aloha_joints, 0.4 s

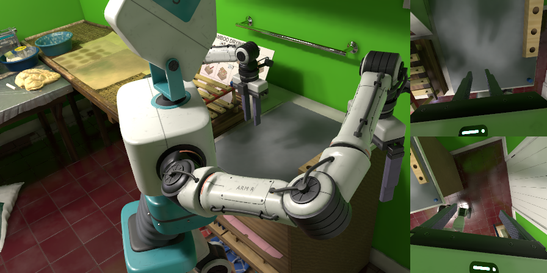R joints 121 54 -94 94 110 -109 43, 439 -300 319, 0 0 -100, 0 -100 0, 128. L joints 76 64 -65 124 92 -104 83, 367 275 154, 0 0 -100, 42 -91 0, 38. Torso joints 326. Base. Camera 1 -882 923, 13 82 -56, 96 -24 -13
[1.324, 1.124, -1.132, 2.168, 1.599, -1.810, 1.453, 0.30, 2.109, 0.939, -1.639, 1.645, 1.926, -1.908, 0.757, 1.00, 0.326, 0.000, 0.000, 0.000]

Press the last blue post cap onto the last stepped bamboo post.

[1.325, 0.842, -1.251, 2.172, 1.514, -1.769, 1.713, 0.30, 2.111, 0.938, -1.638, 1.643, 1.928, -1.910, 0.757, 1.00, 0.325, 0.000, 0.000, 0.000]
